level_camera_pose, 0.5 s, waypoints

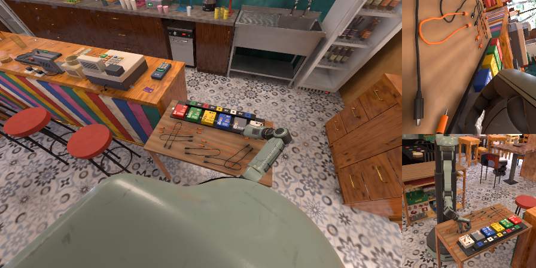R 323 766 506, 17 82 55, -96 0 29, 0, tips 22 47 128, 25 62 130, 8 53 83, -14 49 74. Base. Head 38 57. Camera 817, 0 84 55, 100 0 0
R581692377517582555404500529000t500500500i500500500m500500500r500500500 B500500500 E500500

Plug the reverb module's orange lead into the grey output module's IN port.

R581702378518582555404501530000t500502499i500498500r500500501 E499500
